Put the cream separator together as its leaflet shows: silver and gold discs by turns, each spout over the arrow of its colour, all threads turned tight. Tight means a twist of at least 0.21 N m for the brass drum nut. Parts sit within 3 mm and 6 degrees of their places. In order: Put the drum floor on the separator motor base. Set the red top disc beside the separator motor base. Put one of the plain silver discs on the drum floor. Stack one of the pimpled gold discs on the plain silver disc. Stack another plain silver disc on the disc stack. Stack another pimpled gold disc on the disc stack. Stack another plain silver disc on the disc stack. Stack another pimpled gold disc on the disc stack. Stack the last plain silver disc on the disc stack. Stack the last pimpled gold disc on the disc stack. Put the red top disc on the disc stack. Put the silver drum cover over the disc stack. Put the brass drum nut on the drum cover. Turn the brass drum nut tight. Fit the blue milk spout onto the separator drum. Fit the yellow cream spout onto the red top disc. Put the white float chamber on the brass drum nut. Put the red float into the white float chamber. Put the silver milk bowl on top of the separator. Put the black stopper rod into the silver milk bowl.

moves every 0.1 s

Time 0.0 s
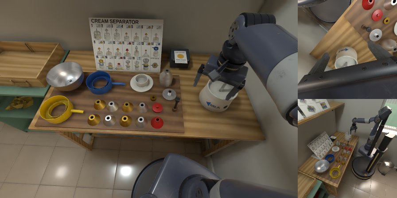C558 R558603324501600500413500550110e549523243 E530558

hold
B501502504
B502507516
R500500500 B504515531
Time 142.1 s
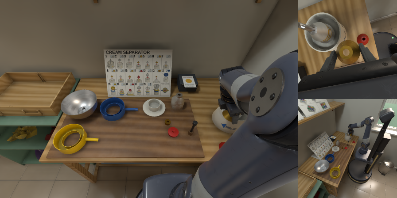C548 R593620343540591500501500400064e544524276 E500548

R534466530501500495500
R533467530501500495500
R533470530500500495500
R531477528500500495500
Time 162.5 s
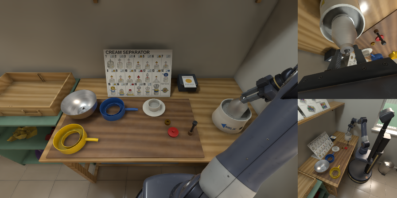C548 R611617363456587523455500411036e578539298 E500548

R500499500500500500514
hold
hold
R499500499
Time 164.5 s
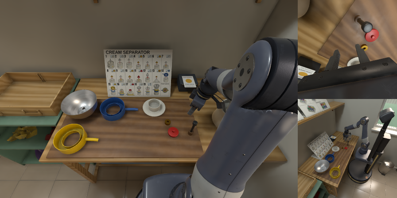C548 R552638360487599508447500415046e546527291 E500548

R452525497495502493500
R452526496495502493500
R457525496496502494500
R463523497497502495500
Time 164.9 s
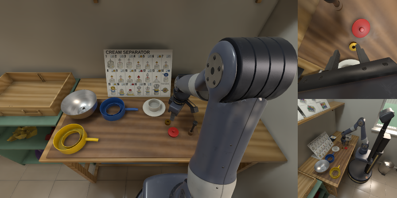C548 R532649358498600502445500417046e538530298 E500548

R474518498498501497500
R487513499
R496508499499500500500
hold
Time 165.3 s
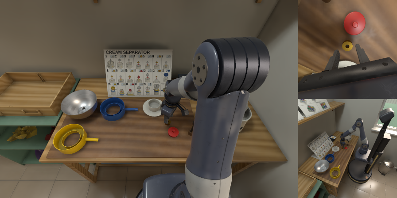C548 R527654358500600500444500417046e534532304 E500548

hold
hold
hold
R501504499
R501509499
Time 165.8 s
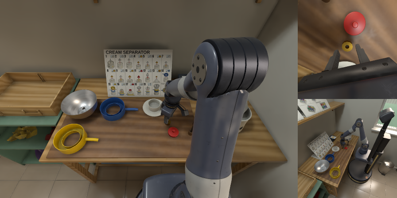C548 R527655358500600500444500417046e534533304 E500548

R500515500
R500518500
R500516499
R501510499
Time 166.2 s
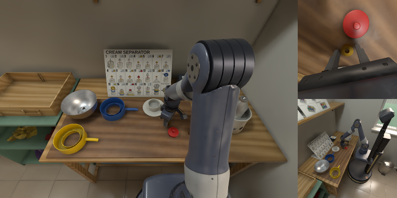C548 R527662358500600500444500417046e533535309 E500548

R501504500
hold
hold
R500500499501500500460
R500500499501500500460
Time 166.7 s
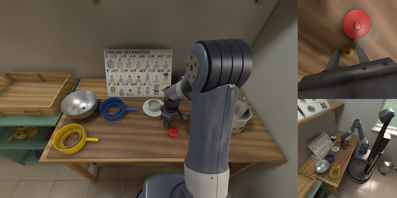C548 R527663358500600500444500417042e533536310 E500548

R500499500500500500460
R501499500500500500467
hold
hold
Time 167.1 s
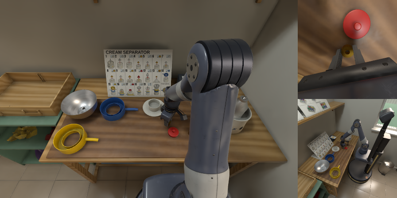C548 R527663358500600500444500417032e533536310 E500548

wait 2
R500494499
R502489499
R510483500500496500500
R519479501500492500500
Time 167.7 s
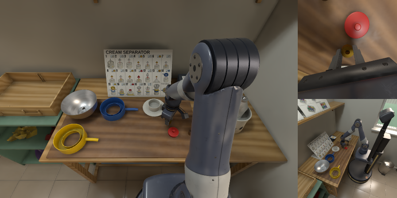C548 R528659358500600500446500416032e534534307 E500548

R530474501500488500500
R538472501500484500500
R542471502500483500500
R542472502500482500500
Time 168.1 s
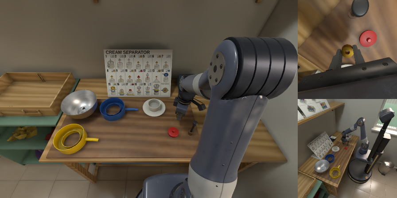C548 R543647359500600500466500406032e541530299 E500548

R543472502500482500500
R543473501500482499500
R542474501500482499500
R543473502500482499500
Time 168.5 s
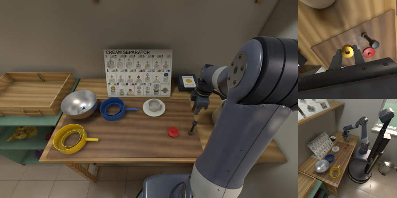C548 R562635360500600500492500400032e546528294 E500548

R543472502500482500500
R542473502500482500500
R543473502500482500500
R543473501500482499500
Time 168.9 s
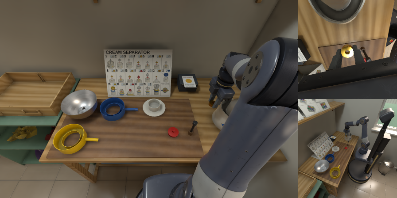C548 R580623361499600500519500402032e551528292 E500548

R543473501500482499500
R542474502500482500500
R542475502500482500500
R541478502501482500500
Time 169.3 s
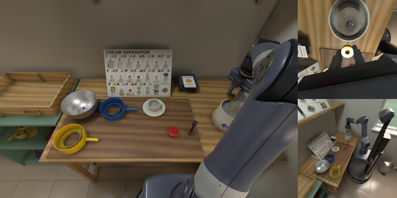C548 R598612362500600500545500411032e557530294 E500548

R536485501501484500500
R530493500500487499500
R519502500500492499500
R509507500500496500500
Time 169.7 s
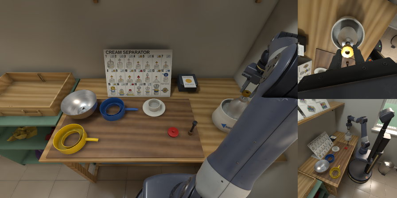C548 R611609362500600500561500421032e563533297 E500548

R503505500
hold
hold
R500501500
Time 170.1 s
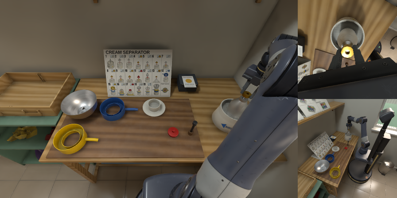C548 R612610362500600500562500422032e564533297 E500548

R501504500
R501505500
R500505499
R499505499
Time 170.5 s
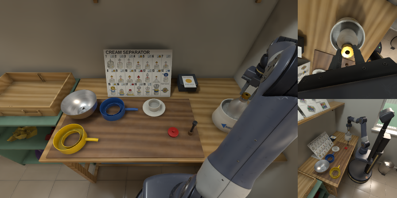C548 R612613363500600500562500422032e564534298 E500548

R500504499
R500502499
hold
hold
R500500499500523500500
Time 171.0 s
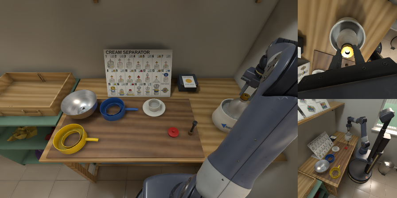C548 R612613363500600500562500422032e565534298 E500548

R500500499500546500500
R500499499500554500500
R500499499500554500500
R500499499499555500500
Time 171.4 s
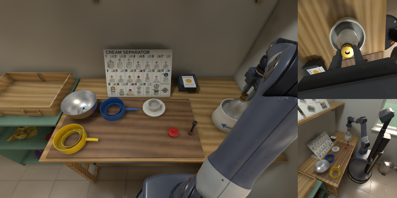C548 R612613362500600500493500400032e564533297 E500548

R500499499499555500500
R500499499499556500500
R500499499499555500500
R500499499499555500500
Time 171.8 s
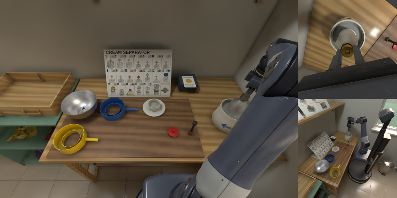C548 R612613362500600501422501437032e564533297 E500548

R500499499499555500500
R500499499499555501500
R500499500499555501500
R500499500500554500500
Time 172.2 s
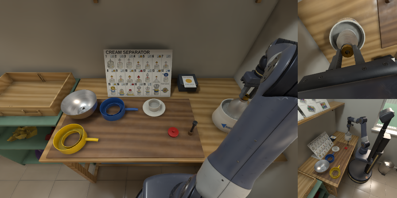C548 R612613362500600500401500514032e564533297 E500548

R500499500500555500500
R500499500500555500500
R500499499500555500500
R500499499500555500500
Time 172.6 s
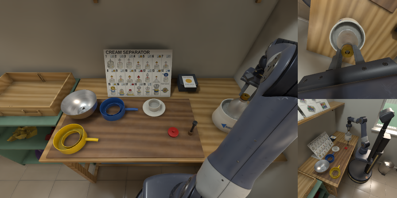C548 R612614362500600500443500582032e564533297 E500548

R500499499500554500500
R500499499499555500500
R500499499499555501500
R500499499500556500500
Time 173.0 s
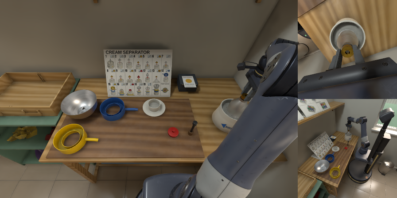C548 R612614362500600500522500598032e564533297 E500548

R500499499499555500500
R500499499499555500500
R500499499499555500500
R500499499499554500500
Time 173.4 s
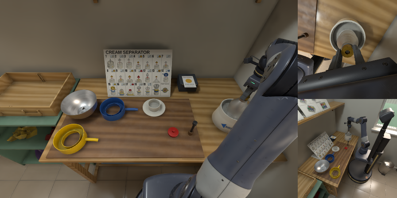C548 R612614362500600500586500551032e564533297 E500548

R500499499499555500500
R500499499499555500500
R500499499499551501500
R500499499500532501500
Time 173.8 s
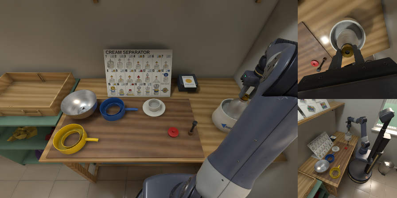C548 R612614363500600500596500474032e564533298 E500548

R500499499500512500500
hold
hold
R500500499500500500511
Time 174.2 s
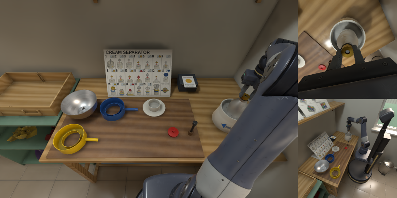C548 R612614363500600500593500464032e564533298 E500548

hold
hold
hold
R499499499500496500500
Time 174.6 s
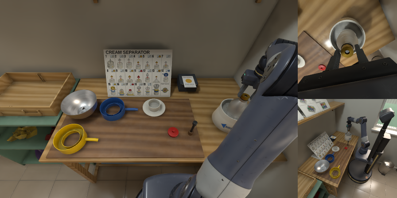C548 R612614362500600500593500464043e564534298 E500548

R499499499500477500500
R500499500500457500500
R500500500501447500500
R499500499501445500500
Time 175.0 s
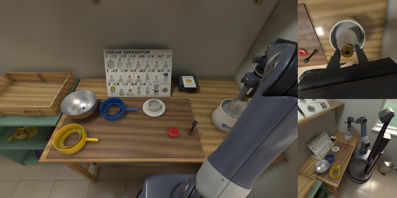C548 R612614362500600500597500526043e564533298 E500548

R499499499500445500500
R500499499500445500500
R500500499501445500500
R500499499501445500500
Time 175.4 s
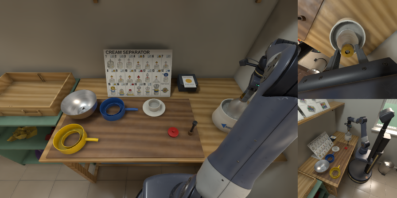C548 R612614362500600500546499589043e564533297 E500548

R500499499500446500500
R500500499500446500500
R500500499500445500500
R500499499500445500500
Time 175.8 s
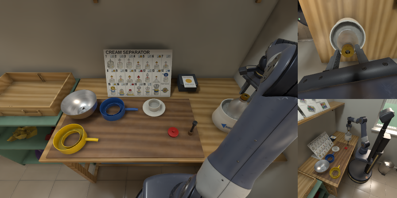C548 R612614362500600500467500594043e564533298 E500548

R500499500500444500500
R500500500501445500500
R500500499501445500500
R500499499500445500500
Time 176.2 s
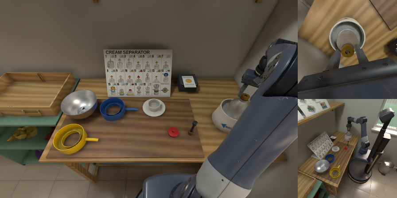C548 R612614362500600500408500540043e564533297 E500548

R500499499500445500500
R500500500500445500500
R500500499501445500500
R500499500501446500500
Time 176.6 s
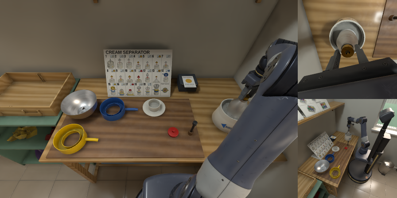C548 R612614362500600500408500460043e564533298 E500548

R500499500501445500500
R500500500500445500500
R500500499500445499500
R500499499501444499500
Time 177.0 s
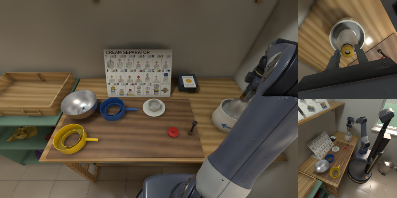C548 R612614362500600500467500406043e564534298 E500548

R500499500501444500500
R500499500500445500500
R499500500500446500500
R499500499501449500500
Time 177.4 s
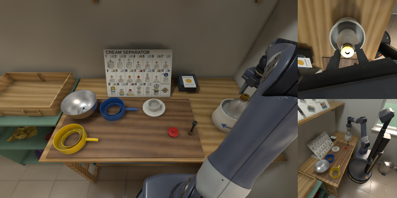C548 R612614362500600500546500411043e564534298 E500548

R500500499501468500500
R500499499500488500500
hold
R500499500500500500460
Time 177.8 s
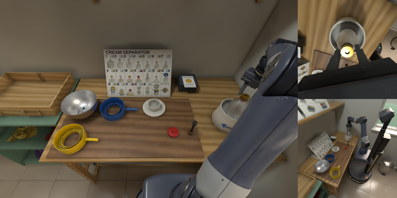C548 R612614362500600500563500422043e564533298 E500548

R500500500500500500460
R500500499500500500460
hold
R500500499500504500500
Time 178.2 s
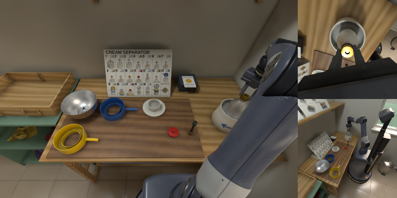C548 R612614362500600500562500422032e564534298 E500548

R500500499500523500500
R500500499500544500500
R500500499499554500500
R500500499499554500500
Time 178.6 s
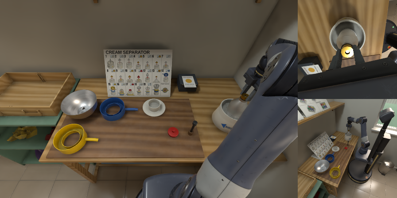C548 R612614362500600500503500400032e564534298 E500548

R500500499499555500500
R500500499499554500500
R500500499499555500500
R500500499499555500500
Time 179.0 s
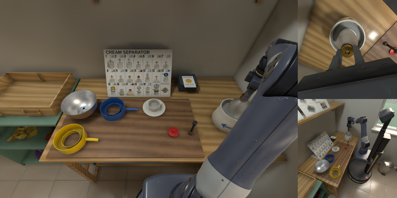C548 R612614362500600501429501429032e564533297 E500548

R500500499499556500500
R500500499499554501500
R500500499499556501500
R500500500499556501500
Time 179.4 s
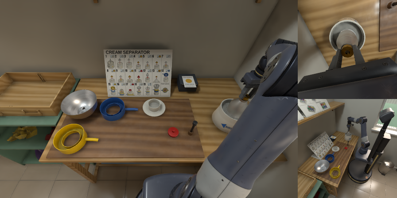C548 R612614362500600500400500504032e564533297 E500548

R500500500500556500500
R500500500500554500500
R500500500500555500500
R500500499500555500500
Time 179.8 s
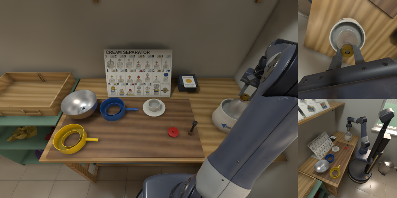C548 R612614362500600500435500576032e564533298 E500548

R500500499500554500500
R500500499499555500500
R500500499499556501500
R501500499500556500500
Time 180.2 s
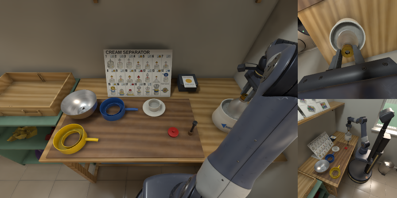C548 R612614362500600500512500599032e564533298 E500548

R501500499499555500500
R501500499499554500500
R501500499499554500500
R500500499499554500500
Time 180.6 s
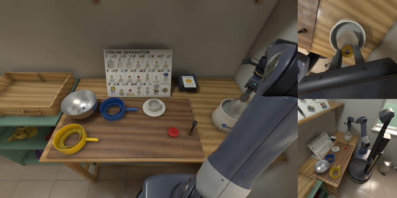C548 R612614363500600501581500559032e564533298 E500548

R500500499499555500500
R500500499499555500500
R500500499499555501500
R500500499499551501500
